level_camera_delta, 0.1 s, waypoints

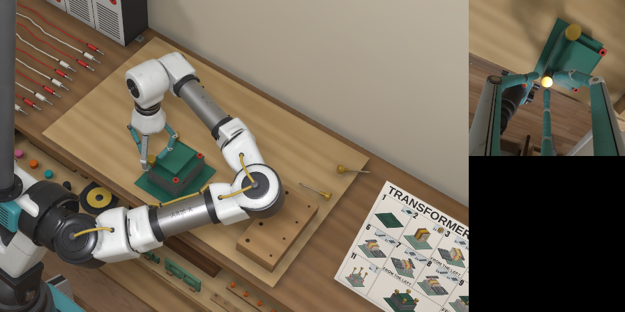R -125 1420 1034, 0 100 0, 77 0 -63, 37, tips 0 -25 200, 22 12 199, -22 12 199. Base. Camera 2343, 5 80 59, 100 -6 0

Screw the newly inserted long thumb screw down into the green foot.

R500500500500432500499t500500499i500500500m501500500 B500499500
